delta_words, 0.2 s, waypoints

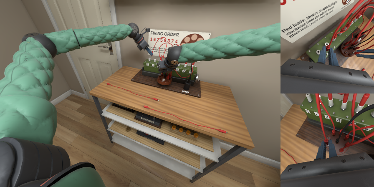R 154 332 649, -13 75 65, 98 0 20, 10. L 83 259 810, 65 75 14, 21 0 -98, 10. Base. Camera 1305, 0 64 77, 100 0 0

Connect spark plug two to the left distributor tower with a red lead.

R down 5 away 15 tipaway 5 cw 3 tipleft 1 close 10 L right 15 away 5 tipaway 1 ccw 2 tipright 5 close 10 B500500499
